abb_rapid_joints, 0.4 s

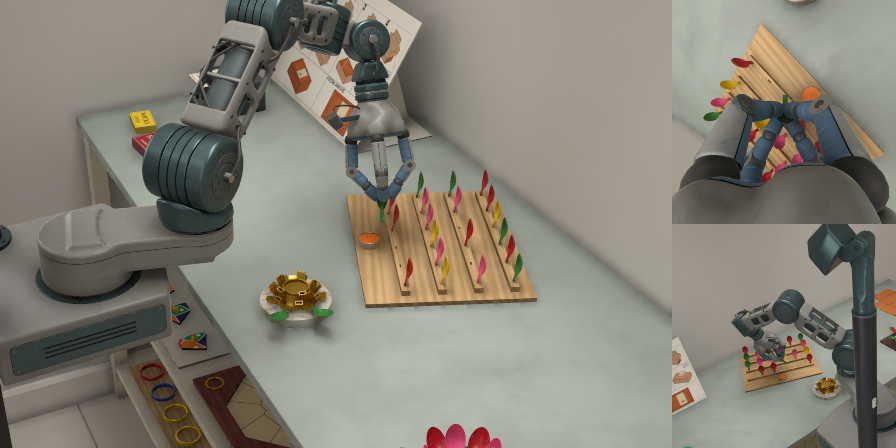R joints 16 -50 44 79 52 67 -74, 599 36 121, -9 -43 -90, 46 78 -42, 9, tips 0 -14 156, 13 0 156, 0 14 156, -13 0 156. Torso joints 586. Base. Camera -285 -1374 1085, 42 74 -53, 88 -48 1
MoveAbsJ [16.5,-49.9,44.4,79.4,51.8,66.8,-74.4], vmax, fine, tool0;
g_MoveTo 9.2;
Set_thumb [0.0,-13.7,156.2];
Set_index [12.6,0.0,155.9];
Set_middle [0.0,14.4,155.7];
Set_ring [-12.9,0.0,156.0];
Set_torso [585.6];
Set_base [0.0,0.0,0.0];

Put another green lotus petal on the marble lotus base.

MoveAbsJ [-4.1,-41.0,52.2,92.3,67.3,69.5,-109.6], vmax, fine, tool0;
g_MoveTo 0.0;
Set_thumb [0.0,-11.0,155.0];
Set_index [9.9,0.0,154.7];
Set_middle [0.0,9.4,153.4];
Set_ring [-7.9,0.0,153.6];
